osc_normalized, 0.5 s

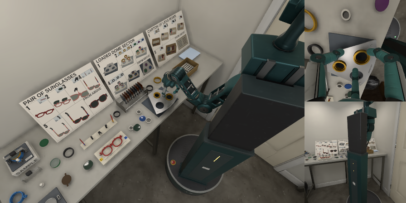R 163 372 74, 0 0 -100, -74 -68 0, 67, tips 0 -41 153, 37 21 153, -36 21 153. Base. Camera -548 277 965, 55 16 -82, 30 -95 2

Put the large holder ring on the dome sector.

[0.516, 0.431, 0.009, 0.004, -0.001, -0.236, 0.04, 0.000, -0.014, -0.005, 0.008, 0.008, -0.006, -0.009, 0.003, 0.000, 0.000, 0.000, 0.000]
